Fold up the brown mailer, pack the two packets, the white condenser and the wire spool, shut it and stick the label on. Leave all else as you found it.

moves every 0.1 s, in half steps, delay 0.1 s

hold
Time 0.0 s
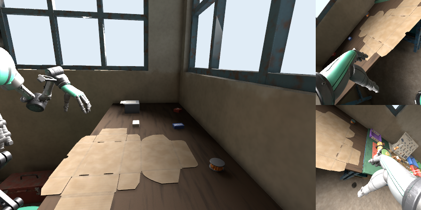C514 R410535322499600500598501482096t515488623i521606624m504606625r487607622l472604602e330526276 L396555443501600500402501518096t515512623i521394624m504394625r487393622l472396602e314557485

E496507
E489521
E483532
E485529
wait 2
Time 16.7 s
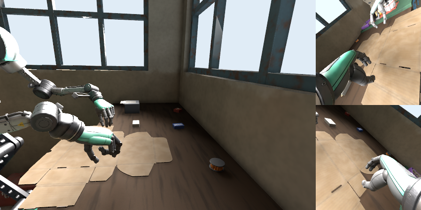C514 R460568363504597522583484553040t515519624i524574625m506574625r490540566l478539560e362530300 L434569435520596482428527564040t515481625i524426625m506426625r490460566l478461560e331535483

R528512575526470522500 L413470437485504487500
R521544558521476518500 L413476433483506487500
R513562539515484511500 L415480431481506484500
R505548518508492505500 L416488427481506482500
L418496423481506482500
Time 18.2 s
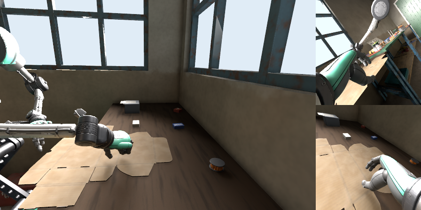C514 R465576379482591539572485568040t515519624i524574625m506574625r490540566l478539560e378523323 L388574385549567444455574550040t515481625i524426625m506426625r490460566l478461560e312531492

L518554455493504493500
L516538471
hold
hold
hold
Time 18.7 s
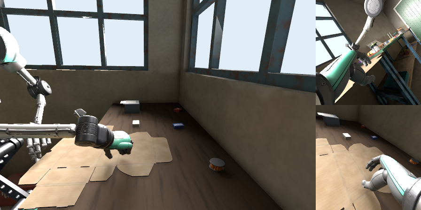C514 R465576379482591539572485568040t515519624i524574625m506574625r490540566l478539560e378523323 L390583377550563441459577548040t515481625i524426625m506426625r490460566l478461560e321536485

hold
R500510500 L511500491
R500518500 L522502482
R500522500 L528502478502500498500
R500520500 L526496480
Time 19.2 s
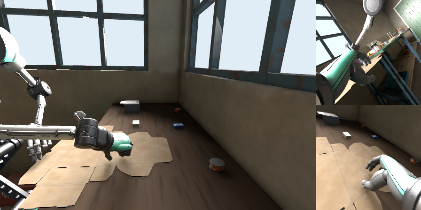C514 R465578379482591539572485568040t515519624i524574625m506574625r490540566l478539560e378523323 L393583375550563441459577548040t515481625i524426625m506426625r490460566l478461560e322537484

R498512500 L521470488506500502500
L517442491509498509500
L513430491509500509500
Rt499500501 L512440495507502507500
L516456503509500507500e400536392
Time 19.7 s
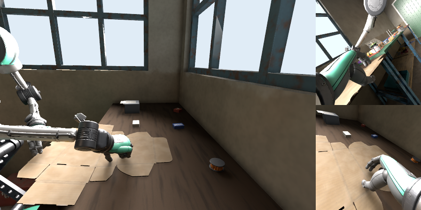C514 R465580379482591538572485568039t516520624i524574625m506574625r490540566l478539560e379522325 L397572372547569444456573553041t515482625i524426625m506426625r490460566l478461560e312543476

Rt499499501 L518464505511498509500
L520460504511498511500t499498499
L528442498515500511500t498498499e509514439
Rt498497500 L540424497517500513500e551514464
L550416498519500516500t497497499e593510492
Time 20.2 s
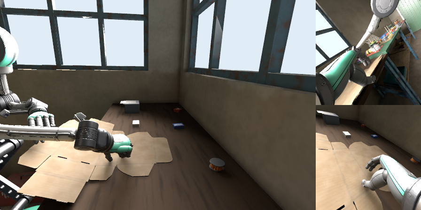C514 R465579379482591538572485568038t516521624i524574625m506574625r490540566l478539560e379522325 L401560372540578453450562561041t517482624i524426625m506426625r490460566l478461560e298549453

L556420499519500516500e625502514
L564424499519500516500e641490518
Rt498496500 L570432500519502516500t497497500e649474516
Rt498497501 L576438498519502514500t497497500e649458516
L580446499517502513500e643444516
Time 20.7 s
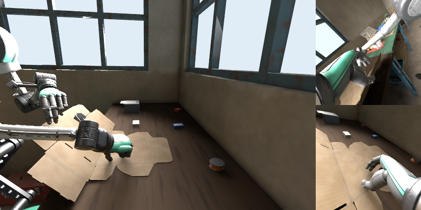C514 R465579379482591538572485568039t515520624i524574625m506574625r490540566l478539560e379522325 L415541373528590467442543569040t515481624i524426625m506426625r490460566l478461560e328548454

Rt498497501 L586454501515500513500t498497500e631432515
L576464502513500511500e605430517
Rt498496500 L522496502504500502500e537464533
L460530501493500493500t499498500
L424550500485500487500
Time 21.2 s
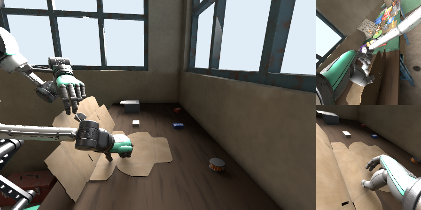C514 R465579379482591538572486568039t516519625i524574625m506574625r490540566l478539560e379522325 L428534373521595476439532572039t514480624i524426625m506426625r490460566l478461560e355534458

L418552499483500485500t500499500
L424560500481500484500
R498508500 L432566498479500484500
R498498500 L440574501481500484500t500501500
R498484500 L448578502483500487500
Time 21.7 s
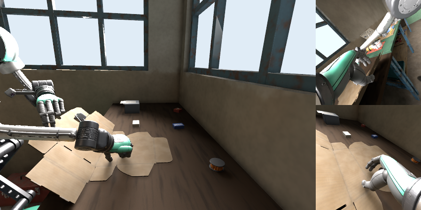C514 R465579379482591539572485568040t515519624i524574625m506574625r490540566l478539560e379522325 L409549372534585461445552565038t514479624i524426625m506426625r490460566l478461560e329544468

R500466500 L454582500483502487500t501502501
R500452500t501501500 L458582501481502486500
R498448498t501503500 L464580503481500484500t501501500
R498452500 L470574504483500485500
R500470500t501502500 L478562502485500487500
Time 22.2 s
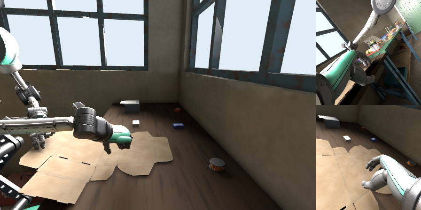C514 R464569379482591538572485568041t514518625i524574625m506574625r490540566l478539560e377523321 L399570373544573448453568556040t515481625i524426625m506426625r490460566l478461560e312543474

L488552503489500491500
L492546503491500493500
L492542503491500493500
L494526502
L498508500498500498500
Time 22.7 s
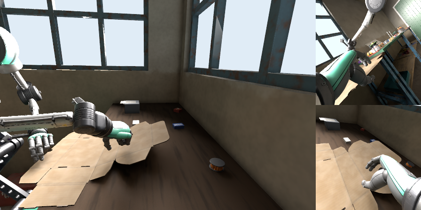C514 R465567379482591539572485568040t515519625i524574625m506574625r490540566l478539560e377522319 L396583373550564441459577549040t515481624i524426625m506426625r490460566l478461560e313543475

hold
hold
hold
R509490469509516511500 L473486514504502498500t500503500i500497500m500497500
R519480435518534520500 L449468530513502493500t500509500i500491500m500491500
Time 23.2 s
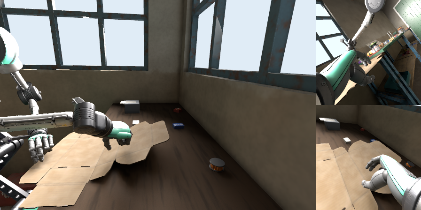C514 R465567379482590539573485567040t515519625i524574625m506574625r490540566l478539560e377522319 L396583373550564441459577549040t515481624i524426625m506426625r490460566l478461560e313543475

R523476420522542524500 L461440535527506486500t500514500i500486500m500486500
R520480427522542524500 L491420531542510481500t500517500i500483500m500483500
R521488434524542526500e487502467 L520420530548512480500t500515500i500485500m500485500
R523496442524542526500 L534436531548512480500
R520502449522542526500 L546454532548512478500
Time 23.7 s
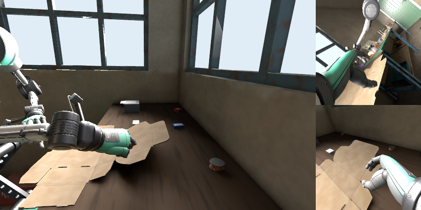C514 R470562361482576563594494533040t515519625i524574625m506574625r490540566l478539560e374523311 L391567383556572459474562574080t515500625i524405626m506406625r490460566l478461560e306536485

R520504455522542524500 L556472531548512478500
R517506463522542524500 L568490532548512478500
R517514469522542524500 L578508532548512480500e584474509
R516518477524542524500 L586524533548512482500e578478498
R515524483524540524500 L586538531544510481500e573482490
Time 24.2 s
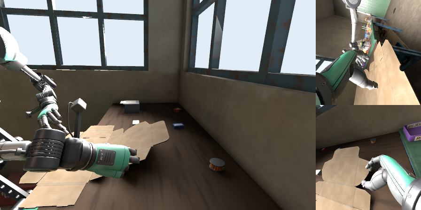C514 R476563351495558581599513497040t515519625i524574625m506574625r490540566l478539560e370526307 L409563392567573485492528596085t515503624i524403625m506403625r490460566l478461560e326529492

R515528491522540524500 L578554526536508483500
R514536497522540524500 L560562521527506488500
R510548503518534522500 L533542511515504493500
R506556504515526517500 L512516503
R504538502507516509500
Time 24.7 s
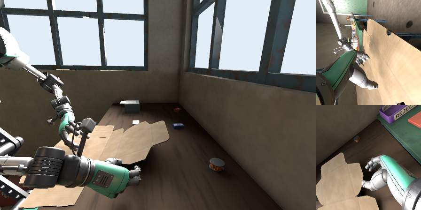C514 R480572350513542590588536470040t515519625i524574625m506574625r490540566l478539560e368529310 L425575398574567498499504600085t515503624i524403625m506403625r490460566l478461560e339527488

R502514502
hold
hold
R502502500500502500500 L500512502
R504504502502504500500 L502524502
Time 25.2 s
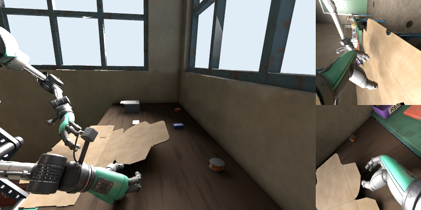C514 R481576351517540590586539466040t515519625i524574625m506574625r490540566l478539560e368530312 L425575398574567498499504600085t515503624i524403625m506403625r490460566l478461560e339527488

R500500526 L502528502
R496496552 L500526500502500500500
R491486561 L498522500
R486470553498498498500 L498522502
R472440528498498494500 L500520502
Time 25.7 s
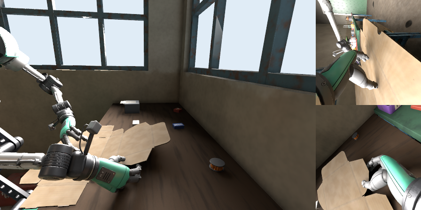C514 R480574360518540590585539465040t515519625i524574625m506574625r490540566l478539560e367532314 L425580398575566498499505600085t514503624i521403625m506403625r490460566l478461560e339529487

R457414505497498488500e451516442 Li503500500
R438406493495498484500 Lt503500500i505500500
R424412494496496480500 Lt504500500i506499500
R408428495496496478500 L502516502504498502500t505499500i507499500
R398442494496496478500
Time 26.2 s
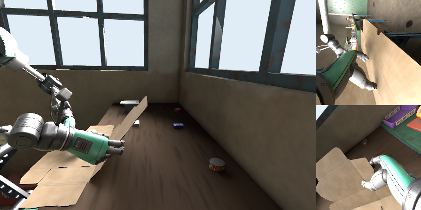C514 R464553362522541589590526465040t515519625i523575625m506574625r490540566l478539560e353536302 L425580398575566497499505600085t512504624i520404625m506403625r490460566l478461560e339529487

R390462493496496478500 Lt506499501i508499501
R388478493494494477500 Lt507499501i507499500
R388498493494496479500i500498500
R394510495493498485500i500499500 Lt507498501i508498500
R412516497494502505500 Lt508498501
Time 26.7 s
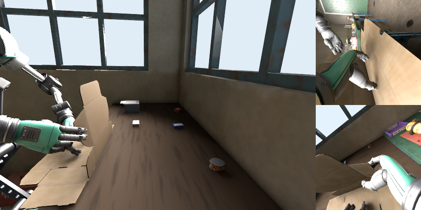C514 R436547360528541587594506466041t515519625i524574625m506577626r490540566l478539560e326538290 L425580398575566497499505600086t513504624i521404625m506403625r490460566l478461560e338529486

R432516500496506530500m501496500 Li509498500
R446520500495512542500 Li509498500
R458520501493512540500m500495499
R492506499497504512500 Li509498500
R530490500504492480500 Lt507498500
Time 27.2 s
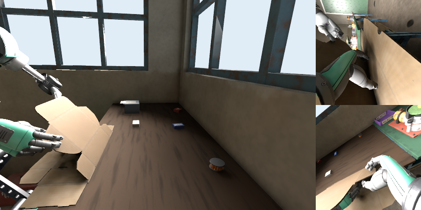C514 R419551359524552582587526458040t515519625i524574625m507575626r490540566l478539560e312539292 L425580398575566497499506600085t515503625i523404626m506403625r490460566l478461560e338529486

R556484499507486464500 Li509498499
R568482500509488465500
R582484501508494479500
R592486503506498497500 L498522502
R598494504507500511500m500501501
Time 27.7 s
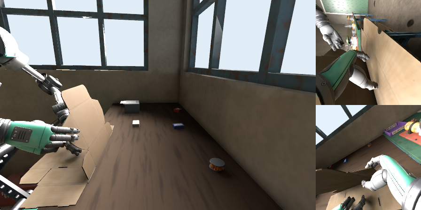C514 R435547360528541587594507467039t515519625i524574625m506572625r490540566l478539560e321539290 L425579398576566497499506600085t515504624i523403625m506403625r490460566l478461560e338529486

R598502498507502517500 L500520502505500506500
R585506461505502516500 L503504510506498525500t506498501
R560504427501502510500m500501500 L510492521507498543500
R507498434490498495500e496468454 L516490529506498553500
R452488472480492480500 L517494535506498555500t502501500i504503501e560448501
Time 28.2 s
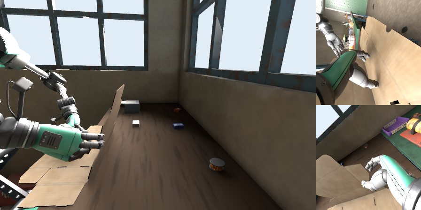C514 R455547351524541588592518467040t515519625i524574625m506574626r490540566l478539560e340536290 L426578400562579499497504600085t520501625i529399624m506403625r490460566l478461560e344524488

R407484509473486468500 L519494538506496555500t496502499i502505501
R385484527467484461500 L519496536504498554500t495502499i500506501
R381494534465484459500 L518500528502498546500i498506501
R385504535463482457500 L514508519501498536500t498501500i495503501
R389518535463480457500 L509516511500498524500t499500500i494500500
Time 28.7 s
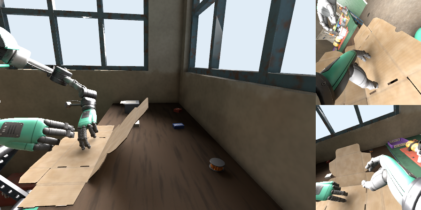C514 R429545354529556578596481478040t515519625i524574625m506574626r490540566l478539560e321532281 L429579408521598502494500600085t516503624i531404625m506403625r490460566l478461560e357515485

R395530538463480457500 L505524508501500514500i494501500
R403542538464482455500 L502524506i494502500
R411554539464482455500 Li495503501
R423570538463482457500 Li495503501
R431580538463480459500 L504520504i495504501
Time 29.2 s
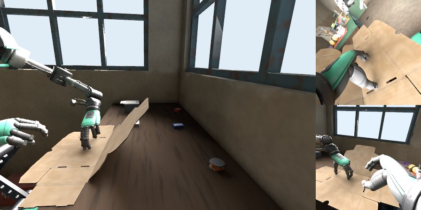C514 R404555363543565562581441506040t515519625i524574625m506574626r490540566l478539560e297529284 L429579409512599500495501600086t514503624i526401625m506403625r490460566l478461560e360515482

R439592537463482459500 Li495504501
R447598538465482459500 Li496505501
R471602542471486467500
R497596542480488478500 Li498506501
R508560527489494489500 Lt501499501
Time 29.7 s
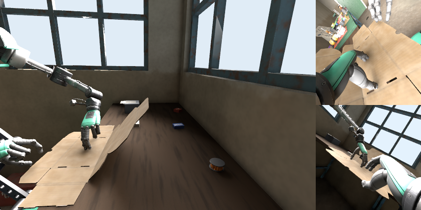C514 R391579373558565549554424536040t515519625i524574625m506574626r490540566l478539560e288533294 L429579409512599500495501600087t515504624i522401625m506403625r490460566l478461560e360515482

R505522508 L504520504504498500500m500500501
L502520506t500498501i500506502
R502500500 Li500506501
Li501506501
Lt499497501i502503501m500502500
R506502500 Lt500492501i502504501m500504500r500500497l501500498
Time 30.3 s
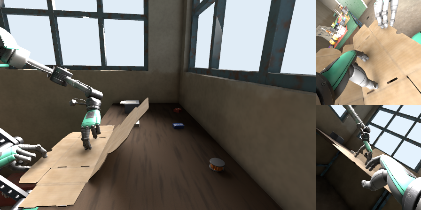C514 R392584375559564548551424540040t515519625i524574625m506574626r490540566l478539560e290536298 L430579409512599500494501600086t516504625i521402625m506403625r490460566l478461560e360515482

R508502501 Lt500490501i502505501m500505500
R506502500 Lt499488501i501506501m500505500l501500497
Lt499490501r500500497l501500497
Lt499491501m500502500
Lt499494500i501506500r500500497l500500498
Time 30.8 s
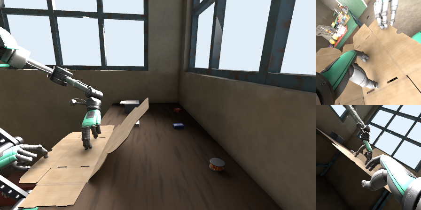C514 R393585375559564549551424540040t515519625i524574625m506574626r490540566l478539560e291537298 L430579409512599500493500600083t516502625i523401625m506407625r490460563l479461557e360515482

R508502501 Lt499497500i501504500m500499500r500500497l500500498
R522502504 Lt499498500m500498500r499499498l500499499
R530492506 Lr499499500l500499500
R524468506498500502500 Lt500499500i501503501m500497500l500500501
R516448503496498506500 Lr500500502l500500502
